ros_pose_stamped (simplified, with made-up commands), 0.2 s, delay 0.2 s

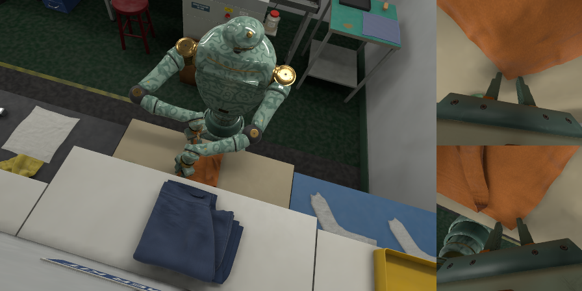R 368 -100 21, 1 0 -100, 68 -74 0, 31. L 584 -117 21, 24 -24 -94, 70 71 0, 31. Base. Camera 974 73 1198, -46 -3 -89, -26 96 10
right_pose: {position: {x: 0.3679, y: -0.1003, z: 0.0210}, orientation: {x: 0.932, y: 0.364, z: 0.004, w: 0.001}}
right_gripper: {position: 0.0311}
left_pose: {position: {x: 0.5837, y: -0.1174, z: 0.0208}, orientation: {x: 0.375, y: 0.910, z: -0.065, w: 0.161}}
left_gripper: {position: 0.0315}
base: {forward: 0.0000, left: 0.0000, turn_left: 0.000}

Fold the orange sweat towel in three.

right_pose: {position: {x: 0.3681, y: -0.0995, z: 0.0183}, orientation: {x: 0.932, y: 0.364, z: 0.004, w: 0.001}}
left_pose: {position: {x: 0.5847, y: -0.1184, z: 0.0174}, orientation: {x: 0.375, y: 0.910, z: -0.065, w: 0.161}}
